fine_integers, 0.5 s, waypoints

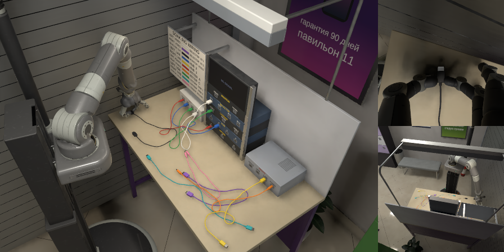R 354 560 12, 2 23 -97, 89 44 12, 12, tips 0 -19 158, 30 95 176, 0 16 161, -30 97 176. Camera 146 -994 1338, 25 68 -69, 94 -35 0
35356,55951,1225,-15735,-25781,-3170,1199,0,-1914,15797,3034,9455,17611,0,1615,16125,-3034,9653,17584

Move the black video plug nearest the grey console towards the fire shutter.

35346,55955,1192,-15711,-25761,-3128,1745,0,-2237,15788,3034,9493,17593,0,1913,16134,-3034,9737,17583
